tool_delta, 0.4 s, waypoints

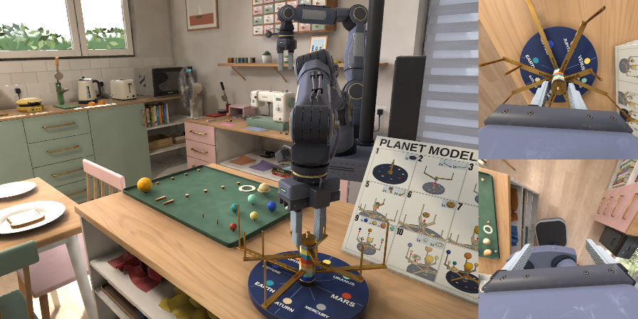R 208 69 1635, 0 100 0, 46 0 89, 110. L 126 351 625, 0 100 0, 92 0 40, 39. Base. Camera 1317, -1 29 96, 100 3 0

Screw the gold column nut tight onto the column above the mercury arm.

R500500500500500500500 L500500501500500395500 B500500500
